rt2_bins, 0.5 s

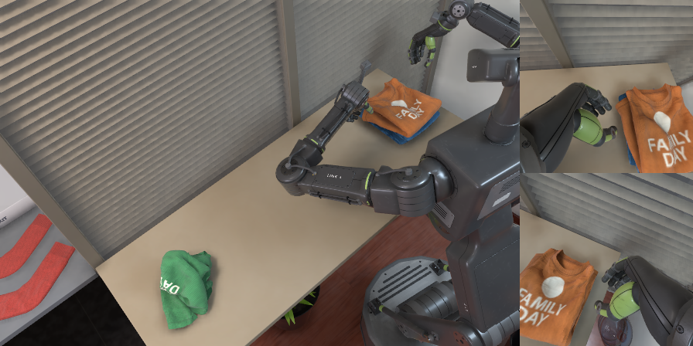R 526 -254 155, -31 30 -90, 94 19 -27, 37, tips 15 21 124, 21 72 125, 4 73 125, -13 74 121, -27 75 109. L 472 21 130, -12 -63 -77, -86 -32 39, 31, tips 15 -24 124, 22 -69 126, 4 -70 125, -13 -70 122, -27 -72 109. Base. Camera -395 748 1290, 57 -22 -79, -49 -87 -12

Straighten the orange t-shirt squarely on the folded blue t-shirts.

0 128 128 128 128 128 128 156 128 128 128 128 128 128 128 128 128 128 128 128 128 128 128 131 128 115 115 165 179 174 128 128 128 128 128 128 128 128 128 128 128 128 128 128 128 128 128 128
